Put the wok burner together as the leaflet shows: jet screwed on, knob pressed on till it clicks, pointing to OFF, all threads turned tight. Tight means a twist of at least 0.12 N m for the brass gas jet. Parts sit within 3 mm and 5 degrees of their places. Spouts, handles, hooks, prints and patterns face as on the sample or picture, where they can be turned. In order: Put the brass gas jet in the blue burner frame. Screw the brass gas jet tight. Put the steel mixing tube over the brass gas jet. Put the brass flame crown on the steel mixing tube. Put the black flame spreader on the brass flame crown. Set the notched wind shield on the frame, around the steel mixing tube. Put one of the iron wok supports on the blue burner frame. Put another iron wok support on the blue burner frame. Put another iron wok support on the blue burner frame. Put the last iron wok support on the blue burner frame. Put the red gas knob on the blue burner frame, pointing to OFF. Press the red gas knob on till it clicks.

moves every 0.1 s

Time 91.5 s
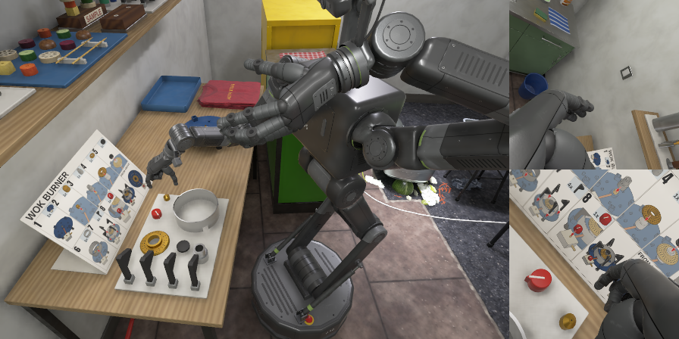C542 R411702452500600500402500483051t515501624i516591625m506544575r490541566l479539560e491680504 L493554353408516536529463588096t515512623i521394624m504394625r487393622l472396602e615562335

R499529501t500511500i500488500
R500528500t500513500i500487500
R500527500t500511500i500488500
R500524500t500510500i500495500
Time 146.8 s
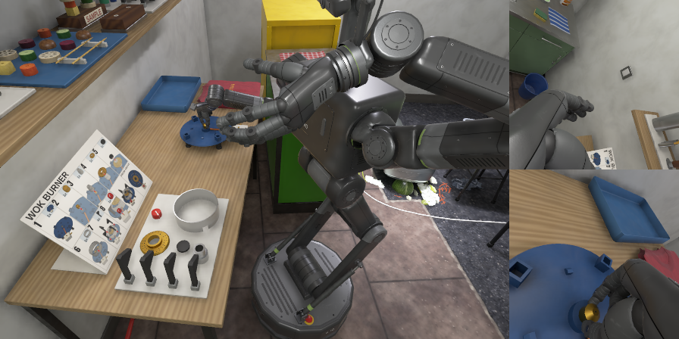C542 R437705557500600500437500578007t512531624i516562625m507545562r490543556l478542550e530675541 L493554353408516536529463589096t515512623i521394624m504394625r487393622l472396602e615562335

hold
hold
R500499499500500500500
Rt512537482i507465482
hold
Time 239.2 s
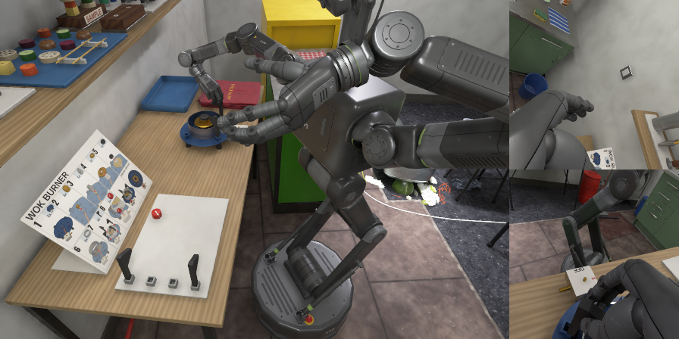C542 R454679572523595520564500423008t514533624i523556625m504556625r490543556l478542551e493608565 L494554353408516536529463589096t515512623i521394624m504394625r487393622l472396602e615562335

R502500498501497497500
R502500498502497496500
R502501498502497497500
R501501498501498498500
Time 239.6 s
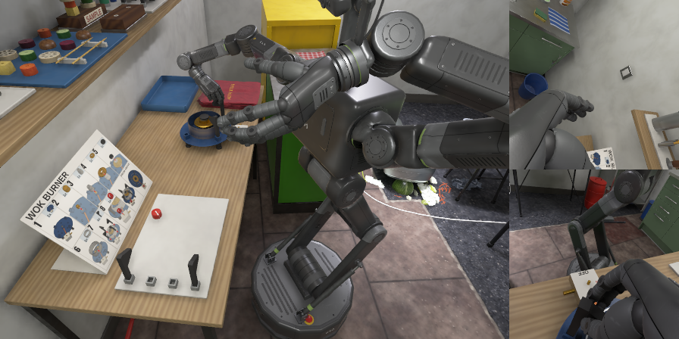C542 R455680572527594522567499425008t514533624i523556625m504556625r490543556l478542551e492610564 L494554353408516536529463589096t515512623i521394624m504394625r487393622l472396602e615562335

R500501498
R500502498
R499503499t505532485m501487493
R500505499
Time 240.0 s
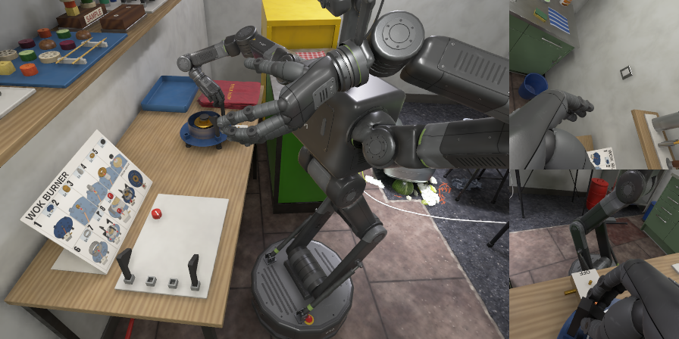C542 R456681572527594523567498426008t514533624i523556625m504556625r490543556l478542551e492611564 L494554353408516536529463589096t515512623i521394624m504394625r487393622l472396602e615562335

R499505498
R500505498
R499504499
R500504499
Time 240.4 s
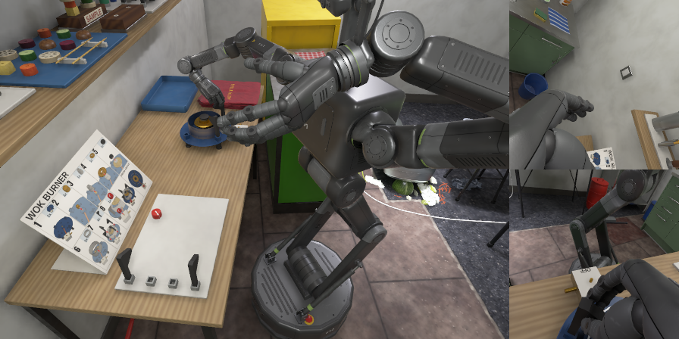C542 R456684572527594523567498426008t514533624i523556625m505556625r490543556l478542551e491612564 L494554353408516536529463589096t515512623i521394624m504394625r487393622l472396602e615562335

R499504499
R500504499
R500505499
R500505499
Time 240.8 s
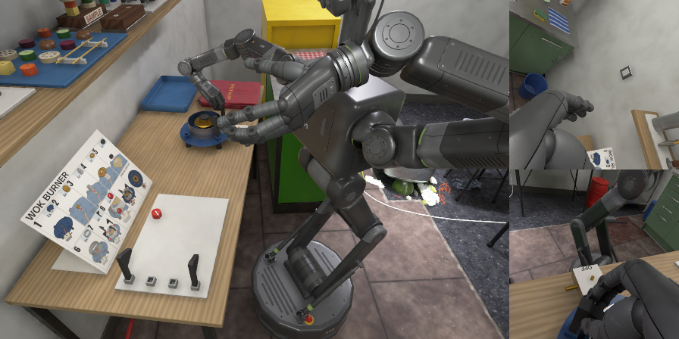C542 R456686572527594522567498426008t514533624i523556625m505556625r490543556l478542551e491613563 L494554353408516536529463589096t515512623i521394624m504394625r487393622l472396602e615562335

R499504498
R499498499
R500498499
hold
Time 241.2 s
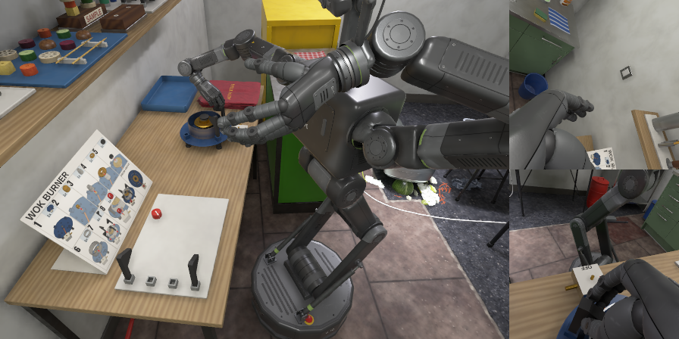C542 R456686572527594523567498426008t514533624i523556625m505556625r490543556l478542551e491614563 L494554353408516536529463589096t515512623i521394624m504394625r487393622l472396602e615562335

hold
hold
hold
Rt503521492i498488495m500491496
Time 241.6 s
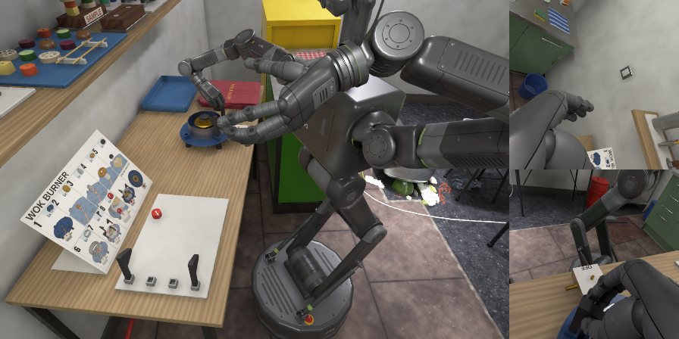C542 R456686572527594523567498426008t514533624i523556625m505556625r490543556l478542551e491613563 L494554353408516536529463589096t515512623i521394624m504394625r487393622l472396602e615562335

R499498499t501505499i500497499m500498499
Rt500499500i500501500m500501500
Rt500499500i500501500m500501500
Rt500499500i499502500m500502500
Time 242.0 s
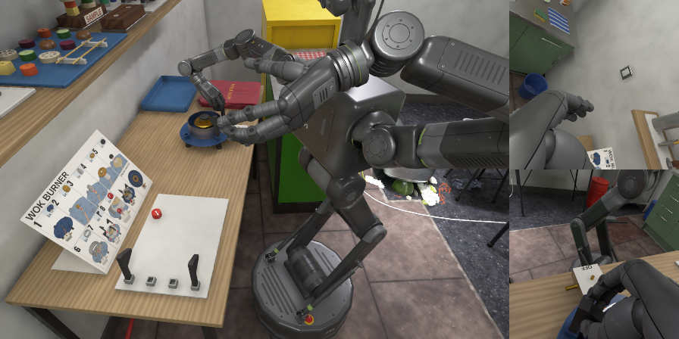C542 R456686572527594523567498426013t513531624i523558625m505558625r490543556l478542551e491613563 L494554353408516536529463589096t515512623i521394624m504394625r487393622l472396602e615562335

R500497498t500499500i500502500m500502500
R500489498t501495500i500508500m500507500r500499502l500499501
R500481499t501496500m501507500r500497503l501497503
R499474499i501505500r500499505l500499504
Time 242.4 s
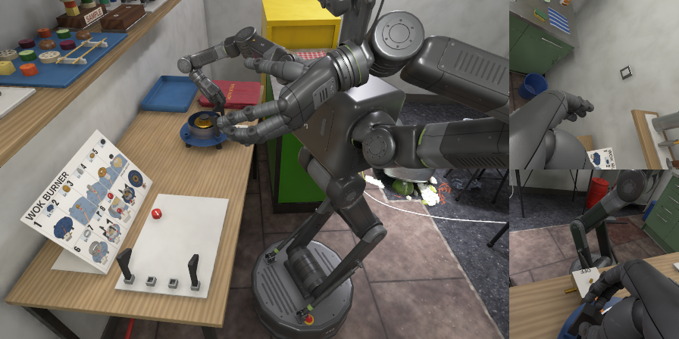C542 R456682572527594523567499426023t514527624i523565625m505565625r490541558l478540553e492611564 L494554353408516536529463589096t515512623i521394624m504394625r487393622l472396602e615562335

R499473496499499501500t501500500r500499503l501499503
R499478483499498501500r500500502l500501504
R500486468498497502500r500501504l501499504
R499493454497496503500r500500504l501499504
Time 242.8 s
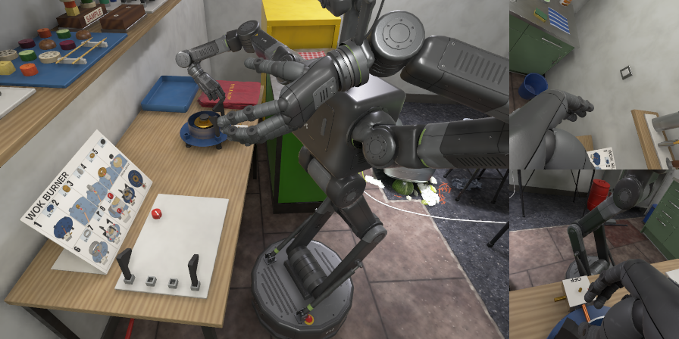C542 R456674564524595522569499428024t515527624i524566625m506566625r490541563l479539558e494606565 L494554353408516536529463589096t515512623i521394624m504394625r487393622l472396602e615562335

R499496445496495504500r500500502
R499498440495494504500r500500502l500500501
R499499439495494504500r500499501
R499499439495494504500
